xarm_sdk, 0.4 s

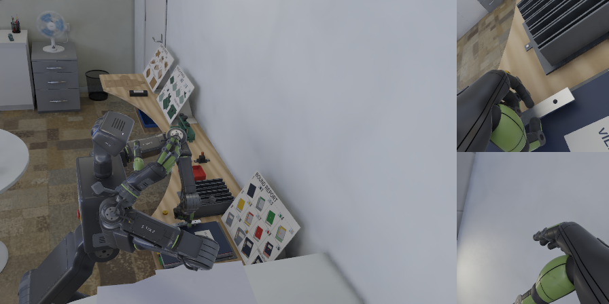R 140 -298 1511, 32 76 56, 75 -56 34, 96, tips 15 -12 123, 21 106 124, 4 106 125, -13 107 122, -28 104 102. L 381 102 845, 5 -5 -100, 6 -100 6, 7, tips 18 -31 107, 18 -62 108, 6 -45 64, -10 -41 58, -22 -41 52. Base. Camera -91 -1352 2117, 35 80 -50, 93 -34 10
right.set_servo_cartesian([139.9, -298.1, 1511.4, 31.0, -49.1, -151.2])
right.set_gripper_position(850)
right.move_thumb(15.0, -12.0, 123.1)
right.move_index(21.1, 105.6, 124.2)
right.move_middle(4.0, 106.3, 125.3)
right.move_ring(-12.5, 106.7, 121.6)
right.move_little(-28.1, 104.4, 102.2)
left.set_servo_cartesian([380.8, 101.5, 844.7, 176.8, -2.5, 3.5])
left.set_gripper_position(64)
left.move_thumb(17.7, -30.9, 106.7)
left.move_index(18.3, -61.6, 108.1)
left.move_middle(6.3, -44.6, 64.4)
left.move_ring(-9.6, -41.4, 57.8)
left.move_little(-21.5, -40.9, 52.4)
base.move(0.0, 0.0, 0.0)

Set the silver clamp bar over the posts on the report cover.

right.set_servo_cartesian([139.8, -298.3, 1511.3, 31.2, -49.1, -151.3])
left.set_servo_cartesian([381.1, 101.7, 839.5, 176.8, -2.5, 3.5])
left.set_gripper_position(0)
left.move_thumb(18.1, -33.2, 105.0)
left.move_index(19.0, -57.3, 106.2)
left.move_middle(6.3, -44.7, 64.4)
left.move_ring(-9.7, -41.6, 57.6)
left.move_little(-21.3, -40.9, 52.3)
base.move(-0.2, 0.0, 0.0)
